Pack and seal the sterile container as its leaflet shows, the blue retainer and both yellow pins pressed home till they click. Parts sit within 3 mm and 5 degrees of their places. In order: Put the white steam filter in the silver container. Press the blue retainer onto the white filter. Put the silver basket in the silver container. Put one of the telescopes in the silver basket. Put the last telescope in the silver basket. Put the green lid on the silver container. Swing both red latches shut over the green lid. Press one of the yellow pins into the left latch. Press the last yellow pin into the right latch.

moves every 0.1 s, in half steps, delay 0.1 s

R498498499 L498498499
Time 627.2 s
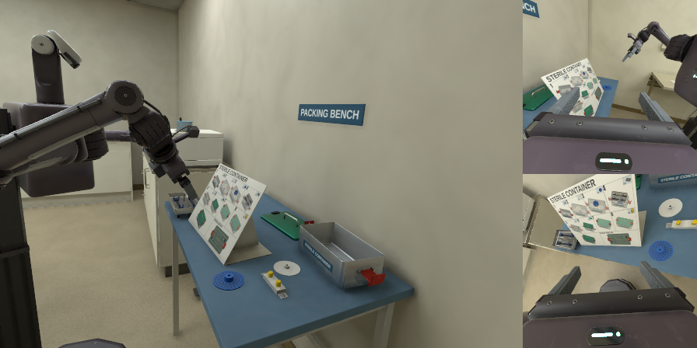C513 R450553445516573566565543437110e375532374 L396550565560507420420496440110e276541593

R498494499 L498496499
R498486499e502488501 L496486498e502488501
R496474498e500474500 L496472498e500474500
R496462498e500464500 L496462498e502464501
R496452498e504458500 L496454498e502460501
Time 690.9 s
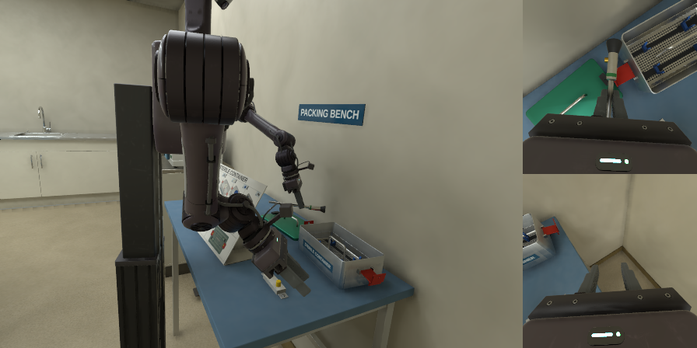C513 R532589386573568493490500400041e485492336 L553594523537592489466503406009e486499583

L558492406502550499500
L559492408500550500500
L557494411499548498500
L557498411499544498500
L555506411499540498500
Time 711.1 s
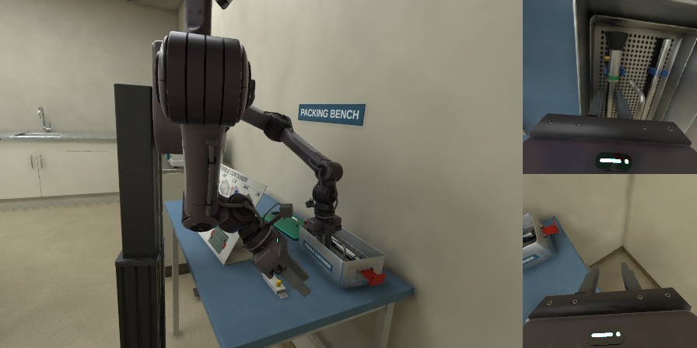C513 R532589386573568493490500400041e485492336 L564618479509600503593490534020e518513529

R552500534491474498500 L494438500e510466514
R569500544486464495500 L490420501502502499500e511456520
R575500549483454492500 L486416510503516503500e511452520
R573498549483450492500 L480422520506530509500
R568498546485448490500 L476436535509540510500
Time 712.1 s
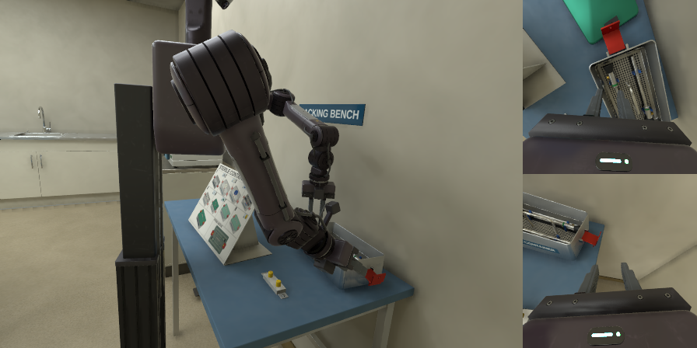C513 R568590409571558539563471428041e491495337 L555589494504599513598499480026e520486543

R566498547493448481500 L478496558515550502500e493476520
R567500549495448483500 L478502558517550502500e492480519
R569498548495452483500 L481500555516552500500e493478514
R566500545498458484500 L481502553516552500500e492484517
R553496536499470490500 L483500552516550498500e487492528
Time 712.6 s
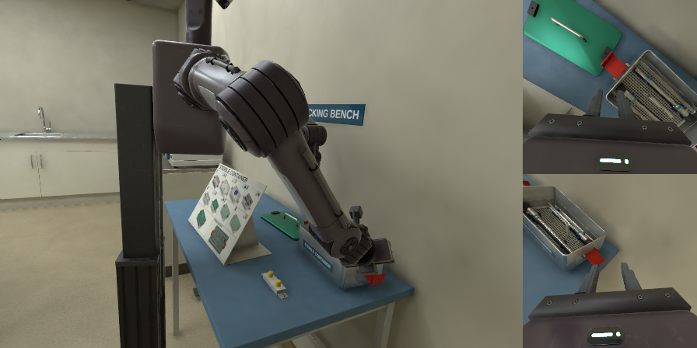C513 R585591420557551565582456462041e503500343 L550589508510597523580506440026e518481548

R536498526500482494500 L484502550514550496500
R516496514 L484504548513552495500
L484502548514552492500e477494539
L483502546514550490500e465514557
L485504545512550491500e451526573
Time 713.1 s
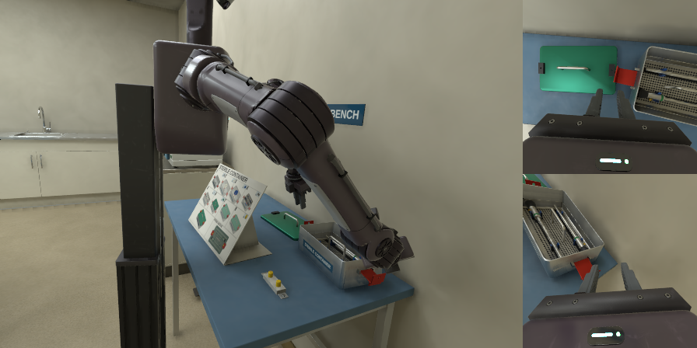C513 R594590426549548573584452476041e510504348 L546590522529592527538515409026e511479561

L486504547510552489500e434522586
L486504547509552487500e418516590
L485504545509550487500e409502578
L484502541507550488500
L486502535505546488500e405488556
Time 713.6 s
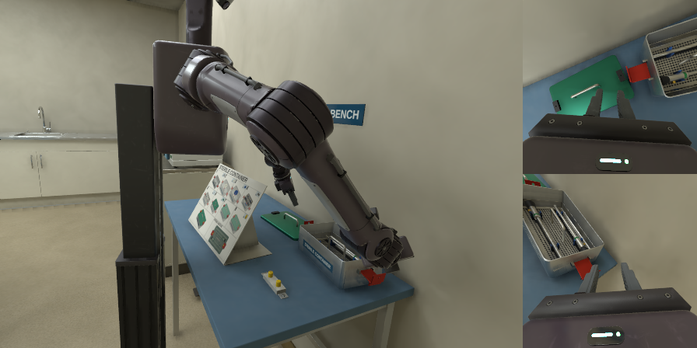C513 R594590426549548573584452475041e510504348 L543591535549585517494522403026e488481583

L488500532503542489500e392514555
L488502534503542487500e378530549
L488506540502548485500e368536535
L487508545500552484500e381526521
L486512547499552482500e401520508
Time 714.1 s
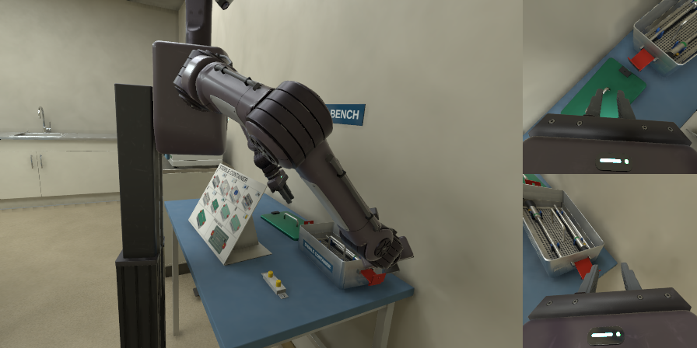C513 R594590426549548573584452475041e510504348 L539592545562579496458528414026e456487594

L486518547499552482500e436516500
L488528549498552484500e473510499
L495534545496550486500e508512498
L502542531495544489500e541522498
L510544514496536491500e557528495
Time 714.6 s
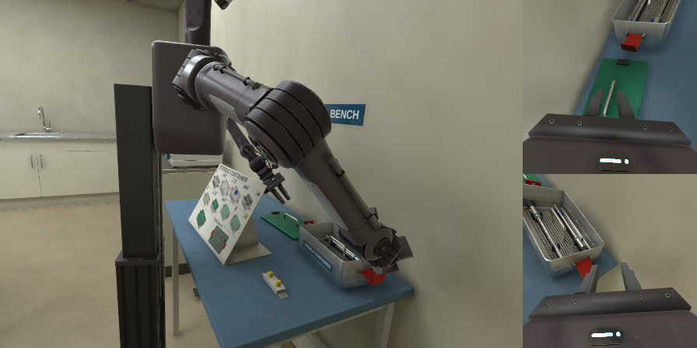C513 R594590426549548573584452475041e510504348 L537598557564569467430535438026e447490594

L513538503496526493500e550534493
L509526496497516495500e535530493
L503512495498508499500e517518495
Le508506498
hold
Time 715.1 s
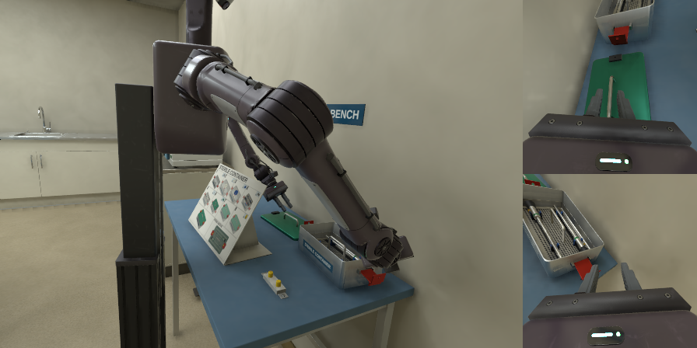C513 R594590426549548573584452475041e510503348 L540607559558564450420537453026e457497593

hold
hold
hold
L498500499
L497500497
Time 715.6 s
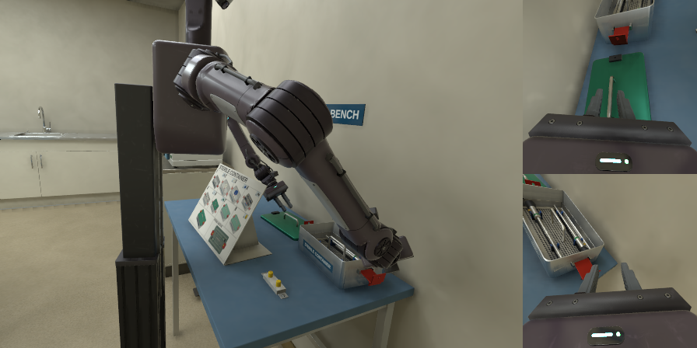C513 R594590426549548573584452475041e510504349 L540607559558564451420537453026e457497593

hold
hold
L505510497
L513524493501500498500e521526492
L516534492
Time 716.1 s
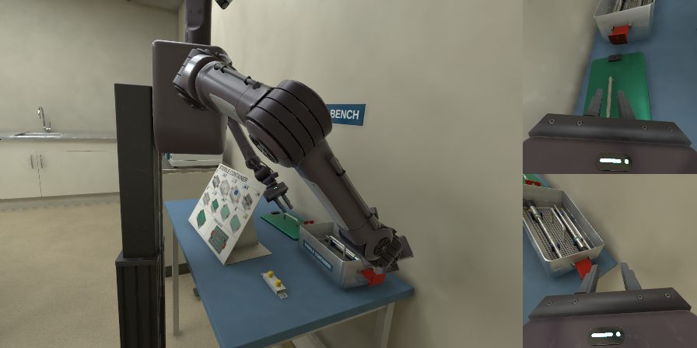C513 R594590426549548573584452475041e510504348 L541610558559564451420538453026e459500592

L514536492
L515528494
L509520496
L505508497
hold
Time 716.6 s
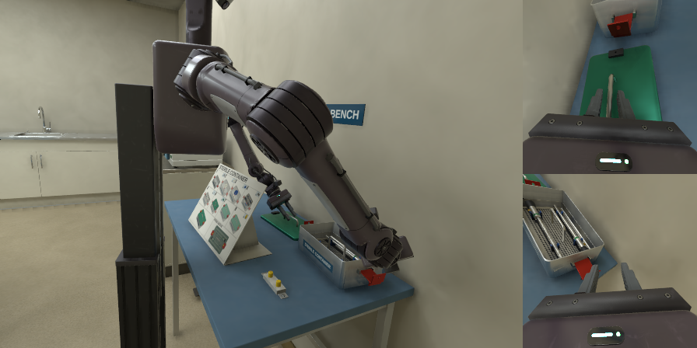C513 R594590426549548573584452475041e510503348 L545617556559564451420538453026e465505590

hold
hold
L498498499500500500474
hold
hold
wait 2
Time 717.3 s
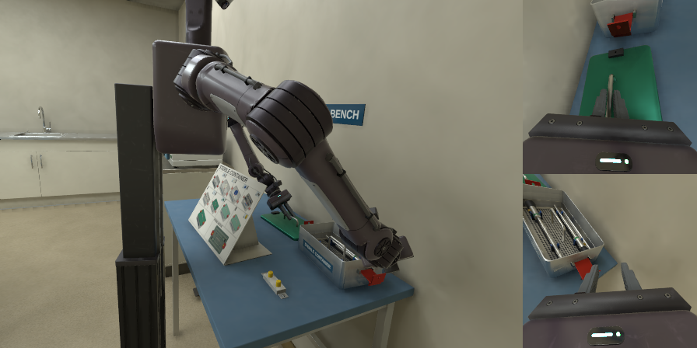C513 R594590426549548573584452475041e510504348 L545617556559564451420538453009e465505590

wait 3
L491490506
L485480512
L479464516
L479450516
L486432510
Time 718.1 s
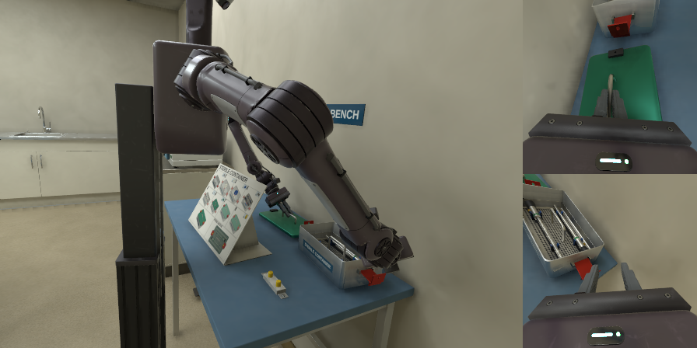C513 R594590426549548573584452475041e510503348 L542612559559564451420538453008e459500592

L496418499
L506414484
L514416465500502500500
L523426444500504500500
L530436426499506498500
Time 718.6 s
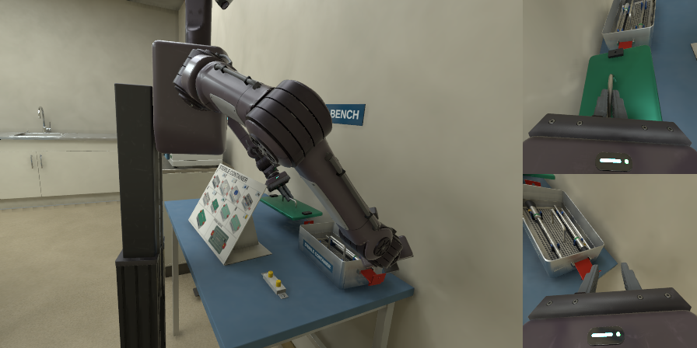C513 R594590426549548573584452475041e510504348 L543591555558565451420538454008e448491594

L533450415499506498500
L536460408499506498500
L537468405498506499500e563502496
L537474405498506501500e568506492
L539476403500506500500e575510486
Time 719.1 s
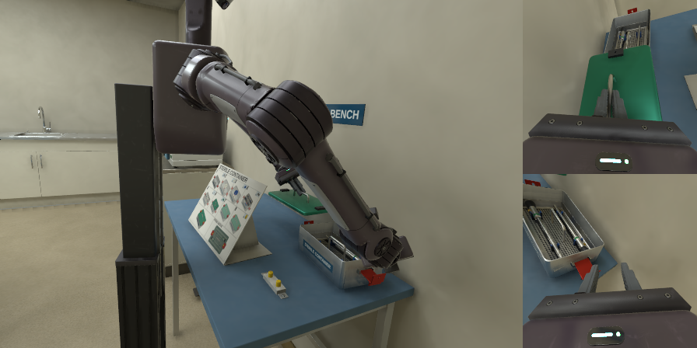C513 R594590426549548573584452475041e510504348 L553580531556564447417538458008e459492593

L537480404500506500500e580512481
L537478404499506498500e581510477
L537480404499506498500e580508473
L537482404499506498500
L537488405500506500500
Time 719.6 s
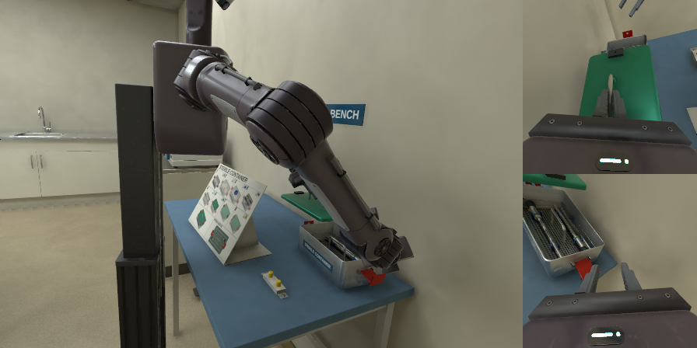C513 R594590426549548573584452475041e510503348 L564576504553564445415538463008e481494587

L537496405500506500500
L536506408499506498500
L529524422
L522536441500502500500
L513546463500502500500
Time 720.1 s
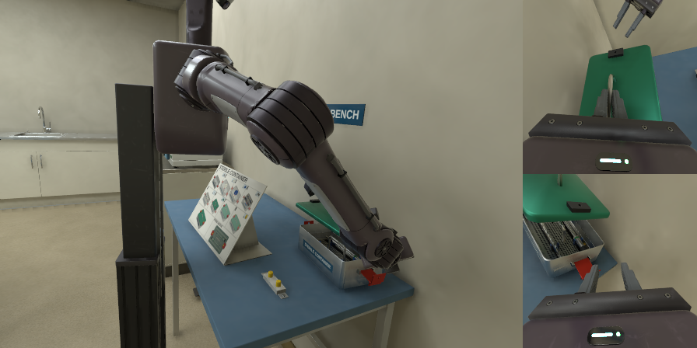C513 R594590426549548573584452475041e510503348 L574578481550564442414538467008e497499576

L506550482
L499542496
L497528503e510510485
L495514505e510502489
Le501502498
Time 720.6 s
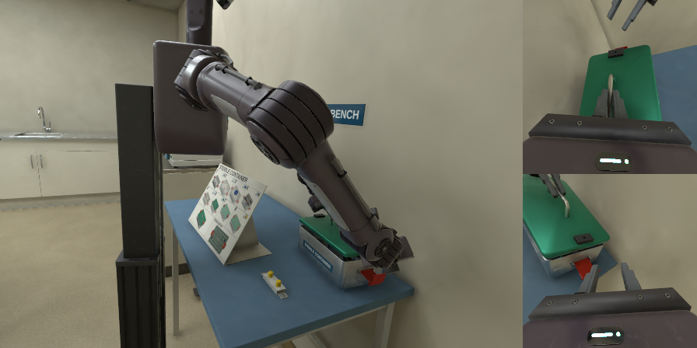C513 R594590426549548573584452475041e510503348 L576590475550564442413538468008e502506568

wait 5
L497496503
hold
hold
L499496502
hold
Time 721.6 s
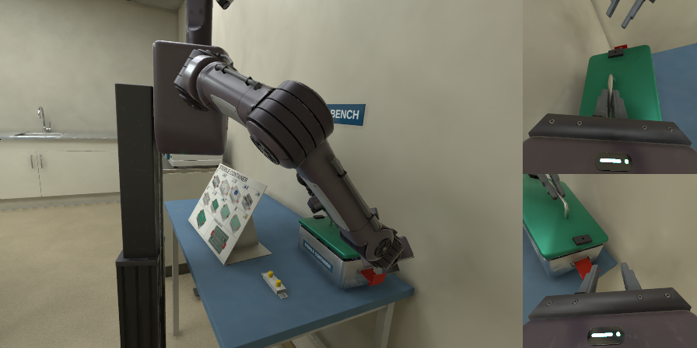C513 R594590426549548573584452475041e510503348 L576590476550565442413538468008e502506568

hold
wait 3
L496502501498502501500
L496506499
L494510500
L494510502
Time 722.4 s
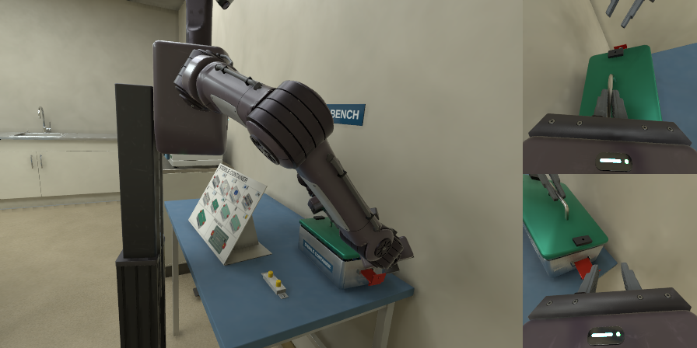C513 R594590426549548573584452475041e510503348 L576591475549564441413537468008e502507568

L496510501
L498508501
L497508503
L497510503
L497514503
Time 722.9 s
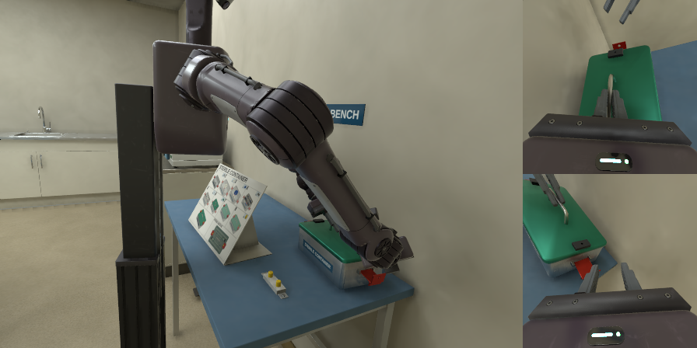C513 R594590426549548573584452475041e510503348 L576594475549564441413538468008e502508567

L497520503
L497520503
L494522502
L494520502
L494518502501500502500
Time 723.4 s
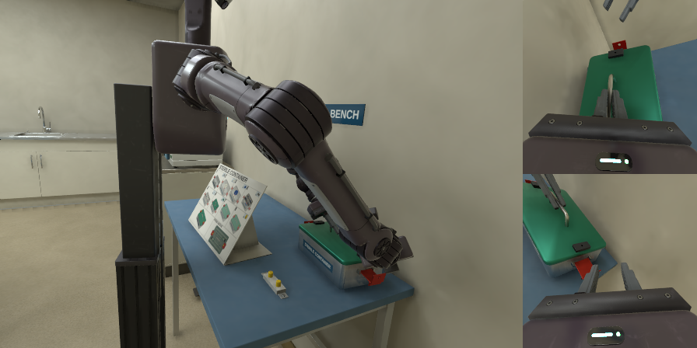C513 R594590426549548573584452475041e510504349 L576596475550563441413539468008e502509566

hold
hold
L494510502501500504517
L495502503
L494500502
hold
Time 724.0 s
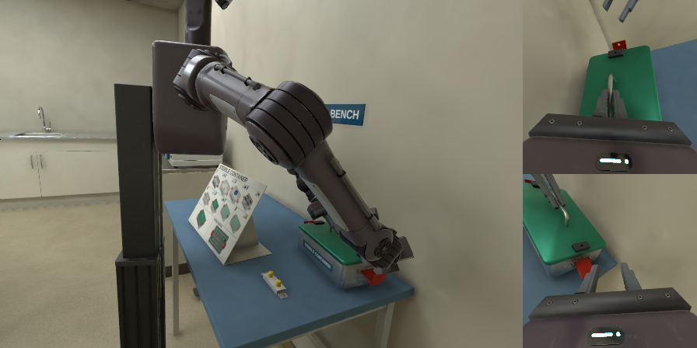C513 R594591426549548573584452475041e510504348 L576596475549564440413538468008e502509566

L496498501
hold
hold
hold
L497500503
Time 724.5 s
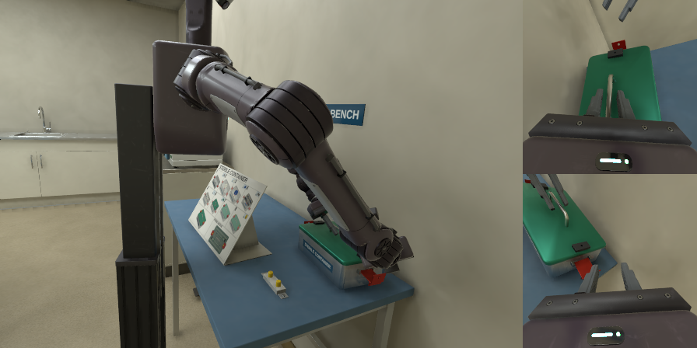C513 R594590426549548573584452475041e510503348 L576596475549564441413537468025e502509566

hold
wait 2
R494510500500500500460 L491486504
R487524497502500501500 L482472511
R480540493504500501500 L471460524498498501500
R475552490507500502500 L463458539496498501500
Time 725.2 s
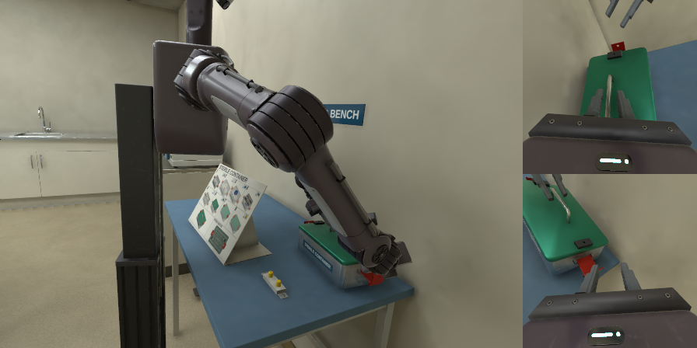C513 R592596425548547574584453474026e511506349 L573591478549564441413537468025e499506571

R473566493509500504500 L457472557495496503500
R477572498511500503500 L455490574493496504500
R485568506511500503500 L458508585489494505500
R493556514507500504500 L460524593487492507500
R500536516505500503500 L462534593487492507500
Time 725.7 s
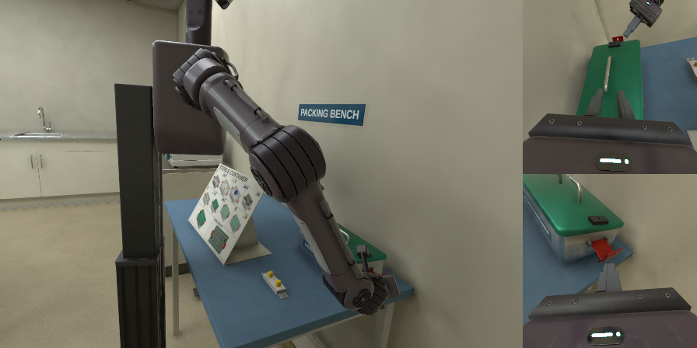C513 R588614425546542578586459471000e512521358 L562590498549562439413530460025e483502584

R504520515 L464538592487492507500e454498522
R502510508 L466542592487492505500
L470544589489492505500
R498498499 L472550582489492505500
L479552570491494504500
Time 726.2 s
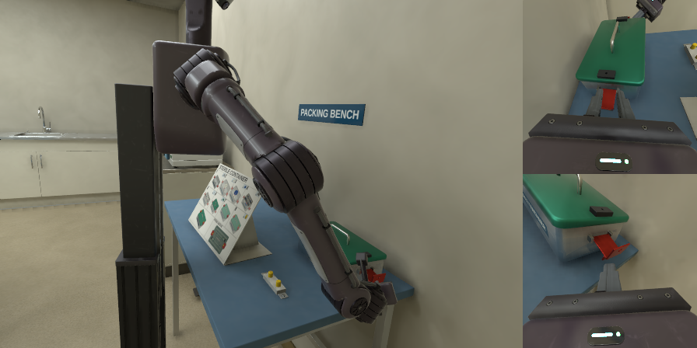C513 R588617427546541579586459470000e513524361 L553602522551557436415520451025e472504588

L489556546493496504500
L504554522495496503500
L509546502496496501500
L510532489498498501500
L506514490
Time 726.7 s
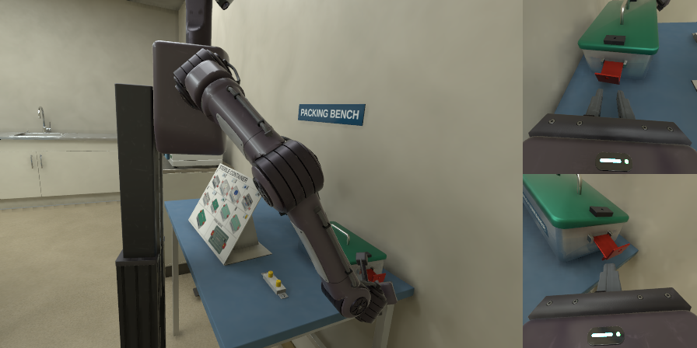C513 R588617427546541579586459470000e513524361 L554615528551555434416515447025e475513584

L501502498
hold
hold
hold
hold
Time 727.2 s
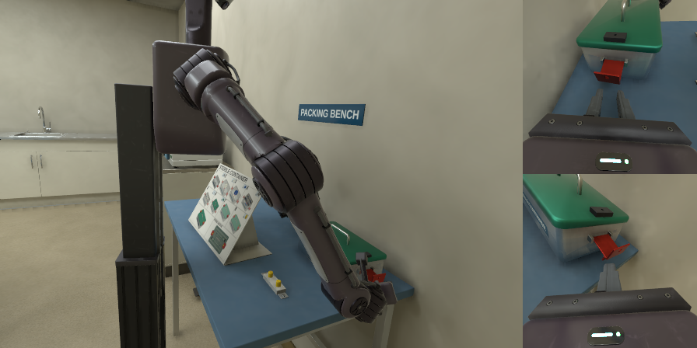C513 R588617427546541579586459470000e513524361 L554616528551555434416515447025e475513584

R500498500 L499498498
L499498496
hold
R498498501
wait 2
R502502508 L502506493500500500475
R507508517502500499500 L509512487
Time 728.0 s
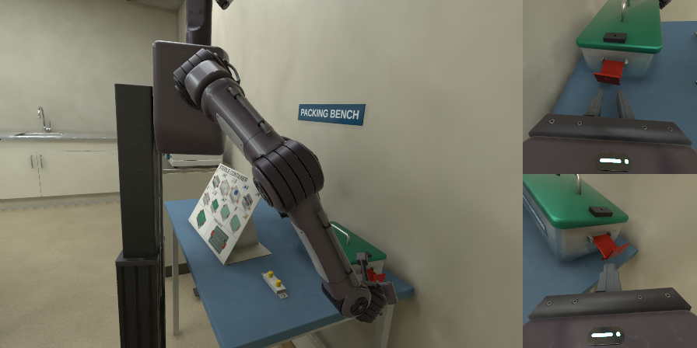C513 R589617427546541579586459470000e513524361 L555616527551555434416515447025e476514583

R510512524 L513514480500498500500
R513510526 L515514479
R512502522495500497500 L514506482504500501500
R509490512488500495500 L508494492511500503500
R505478503481500492500 L501478498519500508500
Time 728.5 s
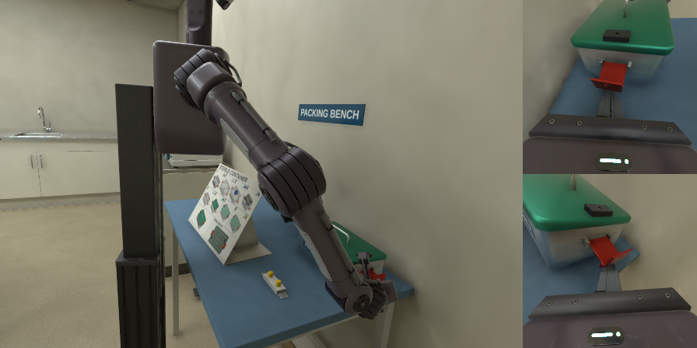C513 R592619432547543577586457472000e515526365 L558619523551559437416516447000e479515581

R504466499477500490500 L500466500525500508500
R500462500473500491500 L499462498527500509500
R497462505473500491500 L500462494527500509500
R496466507472500489500 L502466491525500510500e525460500
R495468512472498489500e512462491 L503468489525500510500e531464494
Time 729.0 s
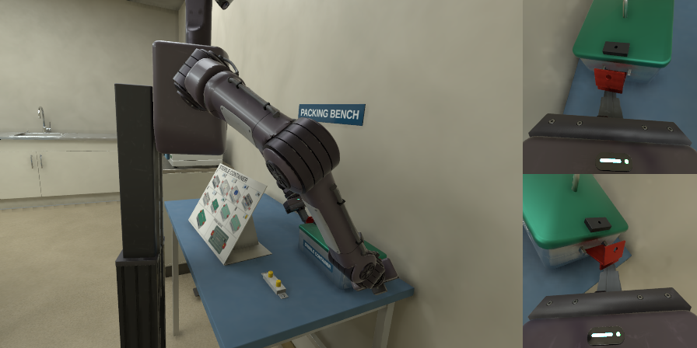C513 R593611433552555566581445482000e517515359 L558611523546575453415520451000e481506584

R493472514473498491500 L504472484527502509500e532472489
R492474517473500491500 L504474482527502509500
R488478518475500492500 L503478481525500510500
R489482520480500493500 L504482482521500509500
R492490517486500493500 L502488485516500506500
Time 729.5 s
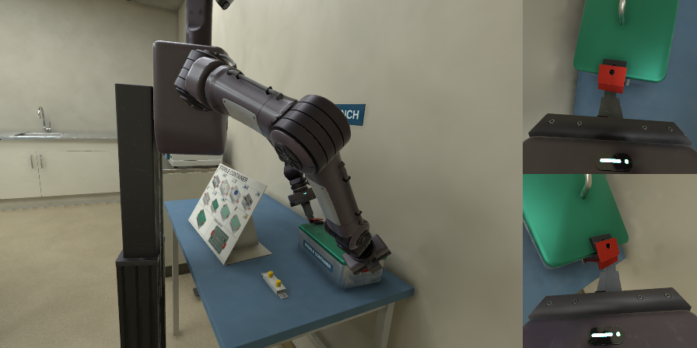C513 R591604437557565550576435499000e519506357 L560605518537589474413524457000e491498580

R493494514491500496500 L503492487509500502500
L500496494504500501500
hold
hold
R502488491502498501529 L496490507496498499540
